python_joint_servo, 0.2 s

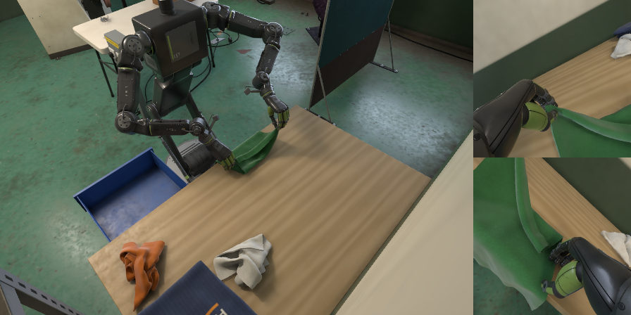R joints 37 38 -58 97 30 -55 42, 516 -145 819, 0 8 -100, 97 23 1, 40, tips 15 20 124, 21 74 125, 4 74 125, -13 75 121, -28 77 109. L joints 72 38 -95 97 14 -48 95, 607 95 936, 34 -24 -91, -94 0 -35, 0, tips 15 -45 122, 20 -61 125, 4 -57 124, -12 -54 122, -28 -56 109. Torso joints 475. Base. Camera 1215 -667 1849, -50 42 -76, 68 73 -5
right.servo_j([0.652, 0.671, -1.018, 1.687, 0.524, -0.968, 0.738])
right.gripper.move(0.040)
right.move_thumb(0.015, 0.020, 0.124)
right.move_index(0.021, 0.074, 0.125)
right.move_middle(0.004, 0.074, 0.125)
right.move_ring(-0.013, 0.075, 0.121)
right.move_little(-0.028, 0.077, 0.109)
left.servo_j([1.260, 0.657, -1.655, 1.688, 0.236, -0.833, 1.665])
left.gripper.move(0.000)
left.move_thumb(0.015, -0.045, 0.122)
left.move_index(0.020, -0.061, 0.125)
left.move_middle(0.004, -0.057, 0.124)
left.move_ring(-0.012, -0.054, 0.122)
left.move_little(-0.028, -0.056, 0.109)
torso.move(0.475)
base.move(0.000, 0.000, 0.000)

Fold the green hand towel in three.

right.servo_j([0.651, 0.671, -1.018, 1.688, 0.522, -0.968, 0.739])
right.move_thumb(0.015, 0.019, 0.124)
right.move_middle(0.004, 0.075, 0.125)
left.move_thumb(0.019, -0.069, 0.109)
left.move_index(0.020, -0.042, 0.118)
left.move_middle(0.004, -0.050, 0.121)
left.move_little(-0.027, -0.057, 0.109)
